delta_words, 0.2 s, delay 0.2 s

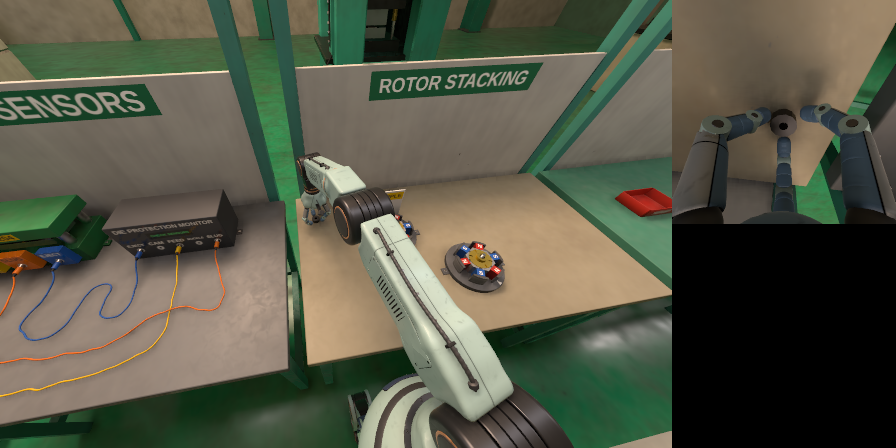R -83 679 618, 0 100 0, -99 0 15, 40, tips 0 -26 146, 26 15 146, -24 14 146. Base. Camera 700, 0 76 65, 100 0 0

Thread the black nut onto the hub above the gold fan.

R down 3 tipaway 0 close 12t500507500i496499500m506497500 B500500500
